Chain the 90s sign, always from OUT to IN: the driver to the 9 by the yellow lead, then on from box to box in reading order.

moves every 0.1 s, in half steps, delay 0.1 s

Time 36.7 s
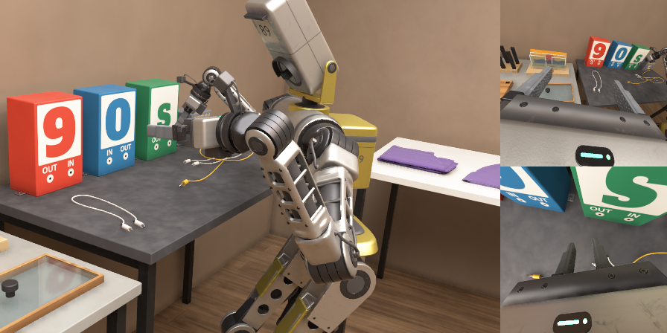C516 R448610729448585500500500600030e531610725 L474556499426516566567502574110e548607484

R515512461498464504500
R517512461498464504500
R517514461498464504500
R517514461498464504500
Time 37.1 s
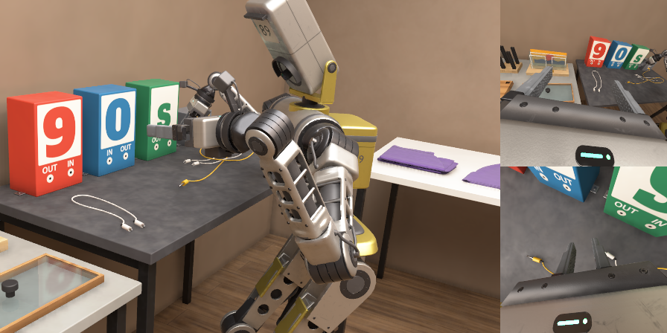C516 R451613720447584485473500596030e535613723 L474556499426516566567502574110e548607484

R517514461498462504500
R517514461498462504500e519504497
R517514460497464503500e525494502
R518512462496464505500e520498500
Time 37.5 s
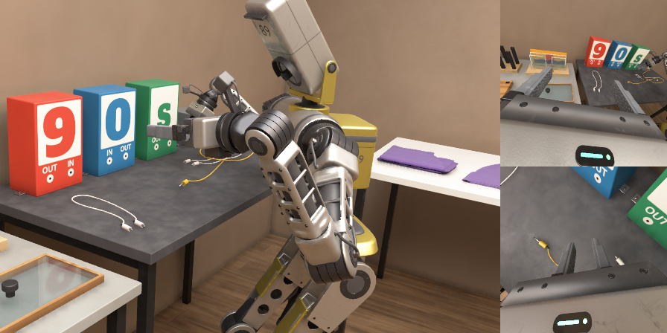C516 R455616712451582470448500585030e539614722 L474556499426516566567502574110e548607484

R518512462496464505500
R518512462497464503500
R519512460497464503500
R520514463497464503500e510494502
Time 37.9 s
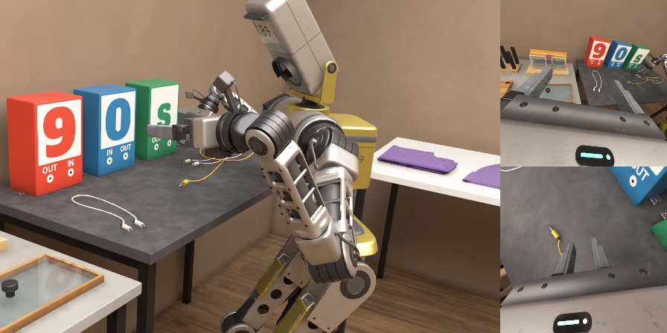C516 R459618703459580455426500568030e540616721 L474556499426516566567502574110e548607484

R520514463497462503500e514484508
R520514463497462503500e508486506
R520516463497464503500
R517522460496466500500
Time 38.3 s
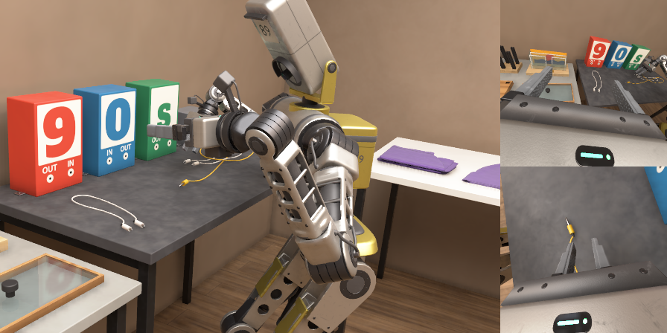C516 R463622695472578444410499544030e542613722 L474556499426516566567502574110e548607484

R514528458496470500500
R508532466497480501500
R501530477
R499520487500498500500
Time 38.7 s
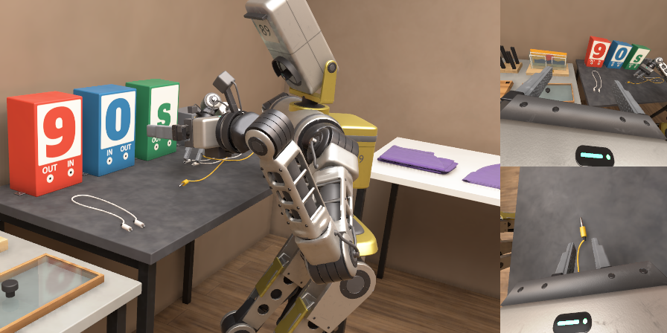C516 R465628688480576439405500530030e542615721 L474556499426516566567502574110e548607484

R498510495
hold
hold
hold
R497510488
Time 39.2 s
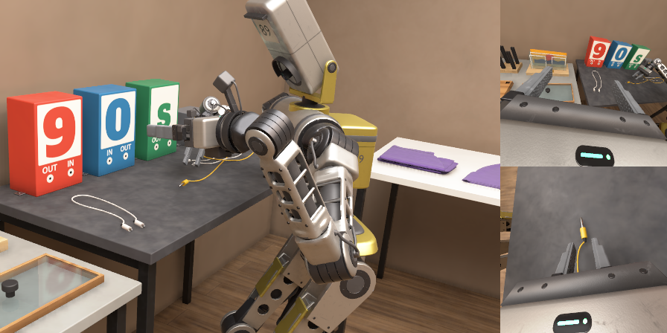C516 R465629687481576438405500530030e542615721 L474556499426516566567502574110e548607484

R494522478
R492530473
R491532470
R491532475
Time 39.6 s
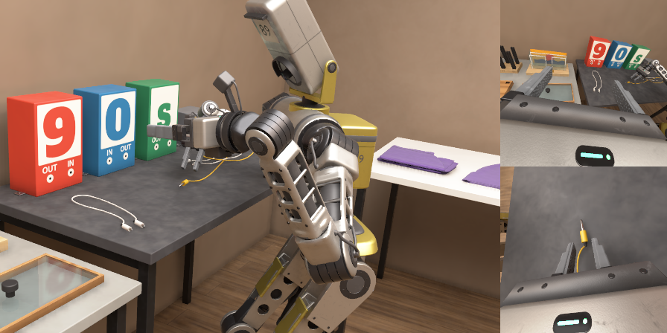C516 R463634682481577439405500530030e542617720 L474556499426516566567502574110e548607484

R493530480
R496528485
R498522490
R500512496
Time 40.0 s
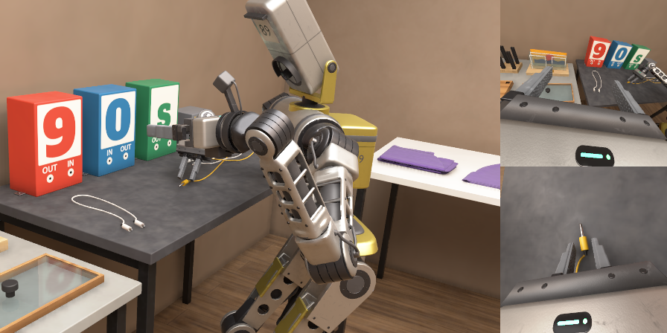C516 R462641678481576439405500530030e542618719 L474556499426516566567502574110e548607484

hold
hold
R500500500500500500469
hold
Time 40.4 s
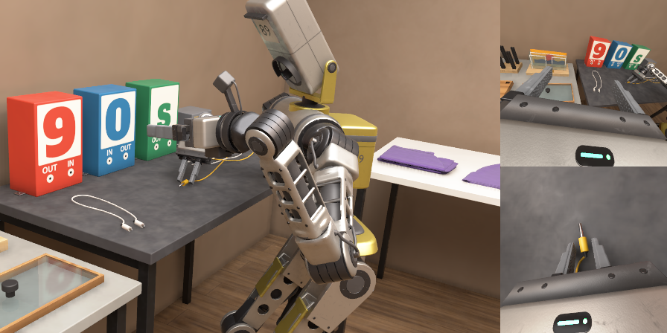C516 R462641678481576438405500530019e542618719 L474556499426516566567502574110e548607484

hold
hold
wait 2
R497482501500506500500
R496464500500514500500
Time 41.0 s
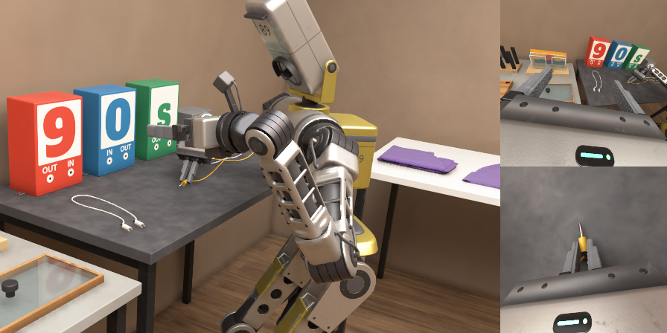C516 R462640678480576439405500532013e542618719 L474556499426516566567502574110e548607484

R492448499500524500500
R485442494500532500500
R472450484500536500500
R460466476500536500500
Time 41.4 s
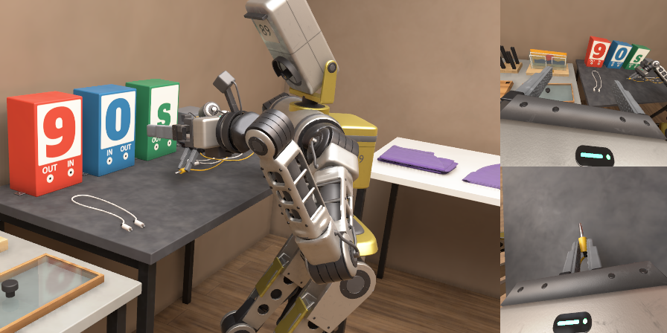C516 R458629676467577445414500552013e541617720 L474556499426516566567502574110e548607484

R452482469500536500500
R446492464500536500500
R442496462499536502500
R442498462499538502500
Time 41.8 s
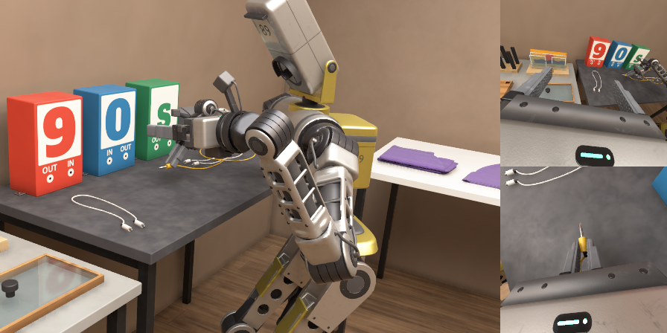C516 R447626669453577456431500573013e531614723 L474556499426516566567502574110e548607484

R443500460500538500500
R443500460498536499500
R444500463498536499500
R446500468500536500500e419506476
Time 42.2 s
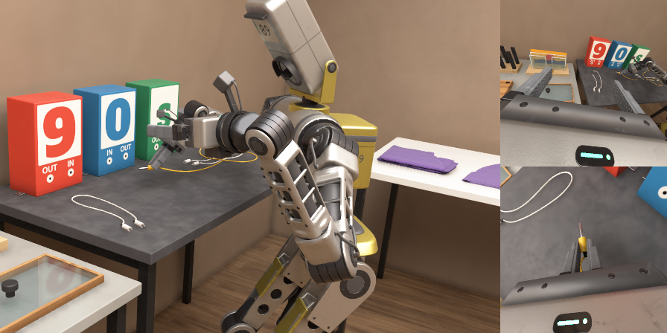C516 R435626660443577470454500589013e515606725 L474556499426516566567502574110e548607484

R446500468500536500500e419540450
R444500463500536500500
R445500461500536500500
R445500461500536500500
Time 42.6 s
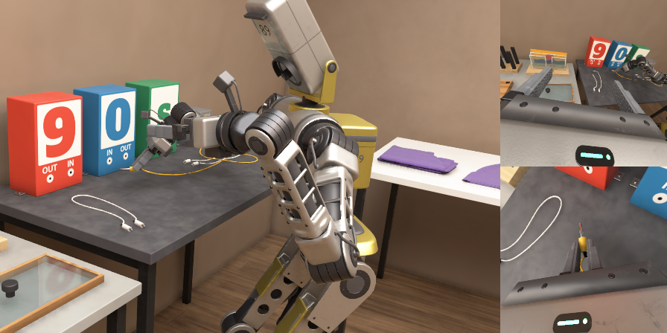C516 R423626653438577487479500598013e497615711 L474556499426516566567502574110e548607484

R447498462500536500500
R447498462500536500500e430502431
R448500465499536502500e433482443
R445502470501536503500e440472448
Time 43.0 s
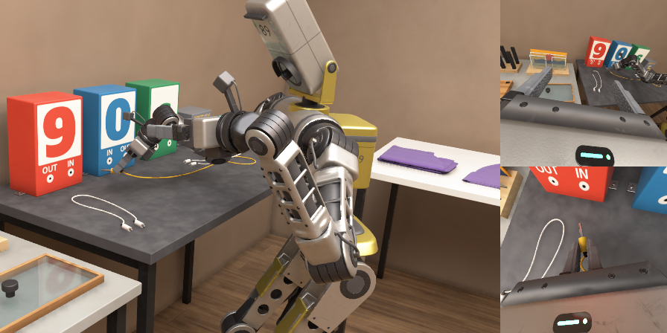C516 R411626645436577504507500600013e482617696 L474556499426516566567502574110e548607484

R446508479500536500500e445468450
R446512488500536500500e453464458
R447518501500534500500e461464468
R447520512499532502500e469466476
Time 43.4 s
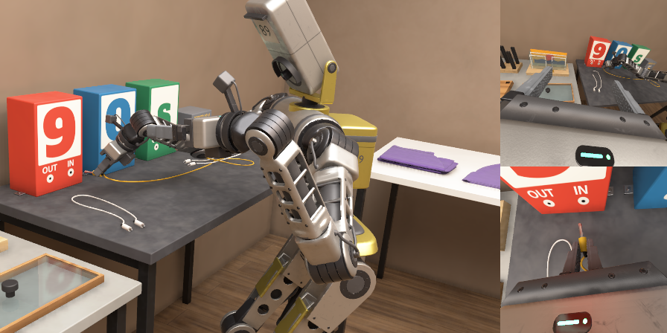C516 R399629642440577522533499594013e471609687 L474556499426516566567502574110e548607484

R458520517500524500500e479476482
R472514514500514500500e489484491
R485508509500508500500e494488498
R493504506500504500500e497490503
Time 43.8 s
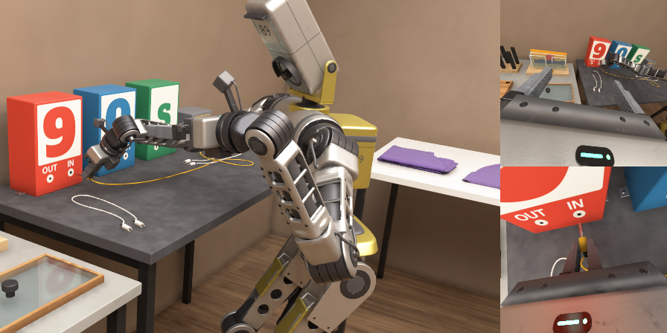C516 R392632645443576530546499589013e468605684 L474556499426516566567502574110e548607484

hold
hold
hold
R492498503499500502500
R485498509e496488505
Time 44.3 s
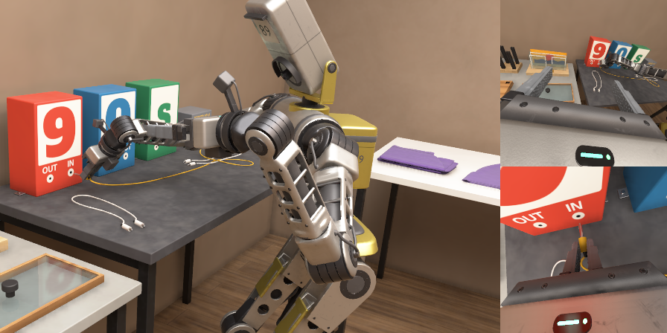C516 R391632646443576530546500589013e468604684 L474556499426516566567502574110e548607484

R483498510e493480506
R485498509e494482504
R486500507e495486502
R486500507e497488503
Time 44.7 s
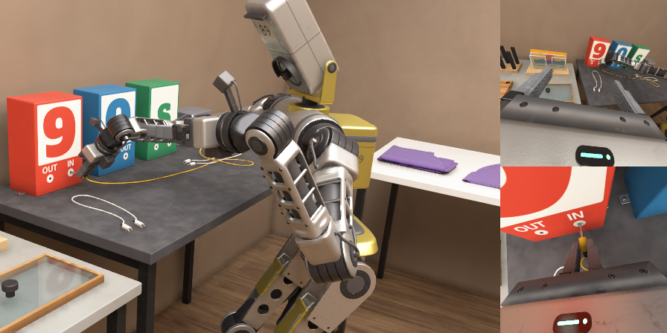C516 R388632648443576530546500589013e466600685 L474556499426516566567502574110e548607484

R491500505
hold
hold
R499500502500502500500
R491500505
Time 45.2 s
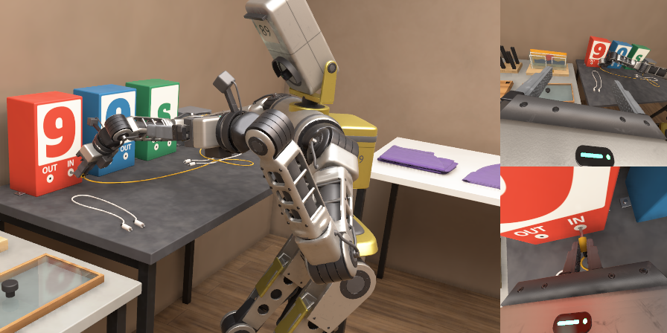C516 R387632648443576530546500589013e466600685 L474556499426516566567502574110e548607484

R485500509
R482498512
R480498511
R480498511
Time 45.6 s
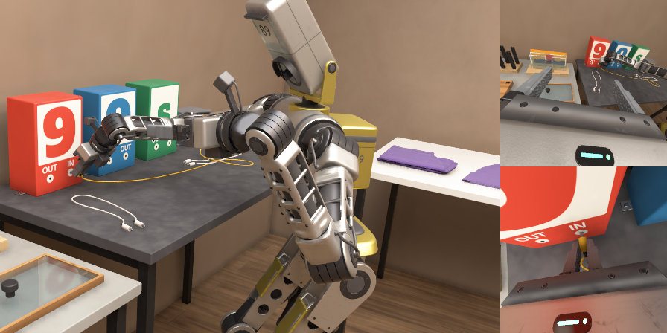C516 R384632650443577530547500588013e465599684 L474556499426516566567502574110e548607484

R477496512
R478496515
R479494513
R482494512
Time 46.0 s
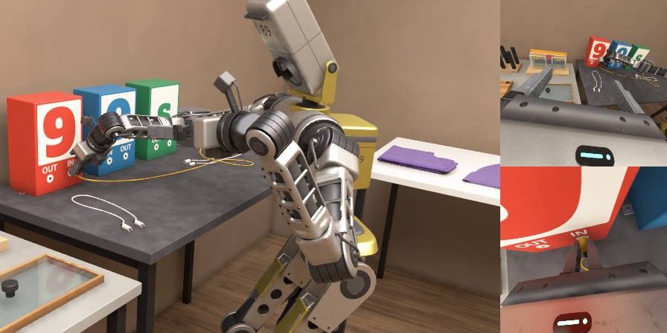C516 R382632651444578529547500588013e465598683 L474556499426516566567502574110e548607484

R482494512
hold
hold
R491496505e501490509
R501498503e501486513
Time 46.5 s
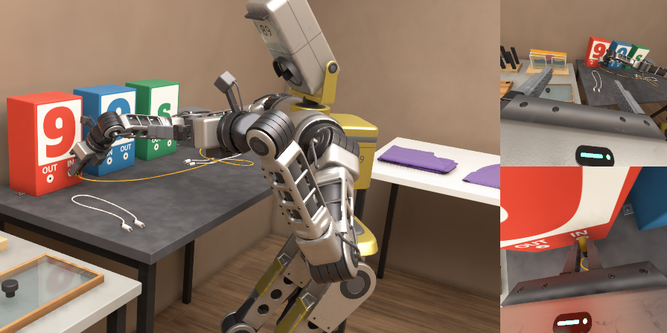C516 R382632651444578530547500588013e465597684 L474556499426516566567502574110e548607484

R502500501e502490512
hold
R502498501
hold
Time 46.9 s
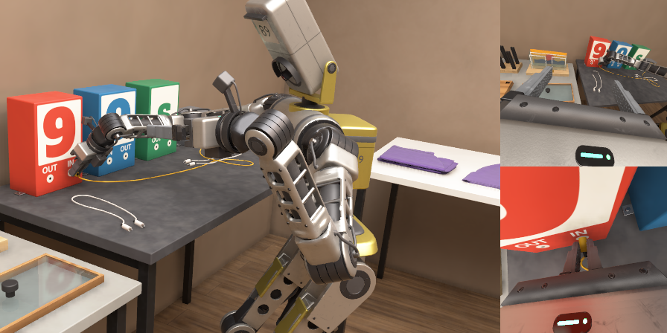C516 R382632651443576530547501588013e465596685 L473556499426516566567502574110e548607484

R502498501500500500517
hold
hold
hold
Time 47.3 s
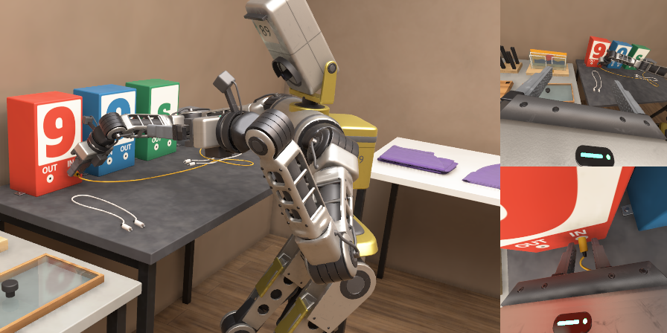C516 R382632651443576530547501588030e465596685 L474556499426516566567502574110e548607484

R503498499
R514486493
R526470485
R538458473500492500500
R545454467500484500500
